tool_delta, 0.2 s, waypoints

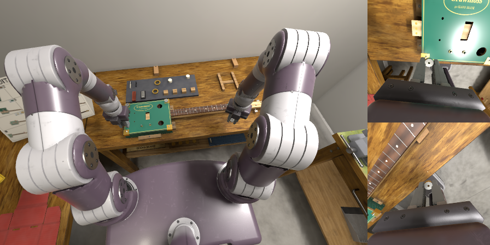R 232 675 384, -1 100 0, 91 1 -41, 20. L -286 672 359, 0 100 0, 100 0 1, 21. Base. Camera 788, 0 88 48, 100 0 0

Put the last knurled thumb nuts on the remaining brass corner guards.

R502495501499500500481 L505496502499499500479 B500500500
